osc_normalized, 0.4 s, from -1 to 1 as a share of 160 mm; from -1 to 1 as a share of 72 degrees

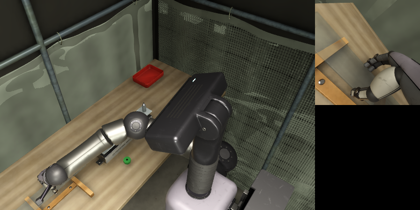R 543 201 31, 0 0 -100, 100 0 0, 50, tips 12 9 105, 19 72 105, 4 72 105, -8 36 47. Base. Camera -95 355 977, 44 -55 -71, -79 -62 -1

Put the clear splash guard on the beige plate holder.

[0.000, 0.000, 0.000, 0.000, 0.000, 0.000, -0.16, -0.020, -0.255, 0.081, 0.008, 0.134, 0.018, 0.001, 0.131, 0.037, 0.000, 0.000, 0.000, 0.000, 0.000, 0.000]
